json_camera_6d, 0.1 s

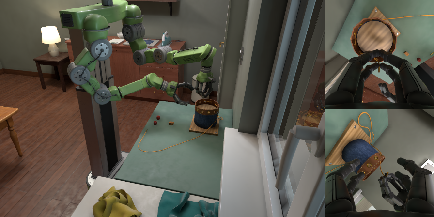R 162 -78 1503, 93 36 11, 34 -92 18, 85, tips 18 -53 147, 18 48 147, -18 46 146, -18 -47 147. L 236 -82 1431, -1 84 53, -91 22 -36, 0, tips 19 4 147, 18 -7 148, -18 -9 148, -18 7 148. Base. Camera 1638, 0 -87 -49
{"right": {"position": [0.162, -0.078, 1.503], "rotation": [-0.169, 0.125, 0.978, 0.337, -0.925, 0.176], "gripper": 0.085, "thumb": [0.018, -0.053, 0.147], "index": [0.018, 0.048, 0.147], "middle": [-0.018, 0.046, 0.146], "ring": [-0.018, -0.047, 0.147]}, "left": {"position": [0.236, -0.082, 1.431], "rotation": [0.418, 0.490, -0.765, -0.908, 0.216, -0.358], "gripper": 0.000, "thumb": [0.019, 0.004, 0.147], "index": [0.018, -0.007, 0.148], "middle": [-0.018, -0.009, 0.148], "ring": [-0.018, 0.007, 0.148]}, "base": [0.000, 0.000, 0.000]}

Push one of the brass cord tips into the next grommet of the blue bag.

{"right": {"position": [0.162, -0.078, 1.503], "rotation": [-0.170, 0.125, 0.978, 0.336, -0.925, 0.176], "gripper": 0.068, "thumb": [0.018, -0.045, 0.146], "index": [0.018, 0.037, 0.137], "middle": [-0.018, 0.033, 0.133], "ring": [-0.018, -0.035, 0.134]}, "left": {"position": [0.243, -0.082, 1.431], "rotation": [0.310, 0.539, -0.783, -0.951, 0.170, -0.259], "gripper": 0.000, "thumb": [0.019, -0.007, 0.142], "index": [0.018, 0.010, 0.140], "middle": [-0.018, 0.009, 0.140], "ring": [-0.018, -0.010, 0.140]}, "base": [0.000, 0.000, 0.000]}
